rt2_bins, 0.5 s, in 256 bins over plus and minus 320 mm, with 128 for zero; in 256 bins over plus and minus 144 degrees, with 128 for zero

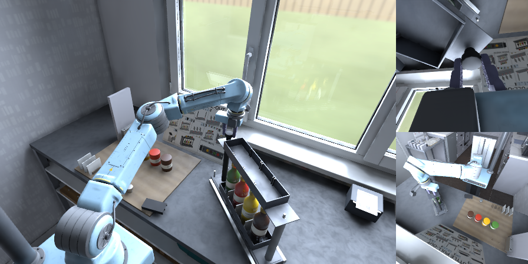R 658 -146 314, 0 0 -100, -12 99 0, 32. Base. Camera -81 -438 886, 69 43 -58, 54 -84 1

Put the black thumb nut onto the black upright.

0 122 131 128 128 128 75 255 128 128 128
